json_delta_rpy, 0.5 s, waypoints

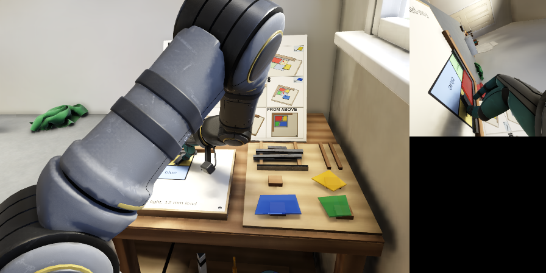R 533 3 898, 46 26 -85, 25 88 40, 8, tips 13 24 104, 13 54 105, 6 36 62. Base. Camera -120 -180 1269, 88 16 -44, 14 -99 -7

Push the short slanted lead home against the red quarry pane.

{"arm": {"position": {"x": 4.7, "y": 24.1, "z": 0.4}, "rotation": {"roll": 0.3, "pitch": -0.2, "yaw": 0.1}, "grip": 0.11, "thumb": {"thumb_x": -0.1, "thumb_y": 0.3, "thumb_z": 0.0}, "index": {"index_x": -0.5, "index_y": -0.2, "index_z": -0.1}, "middle": {"middle_x": 0.0, "middle_y": -0.1, "middle_z": -0.4}}}
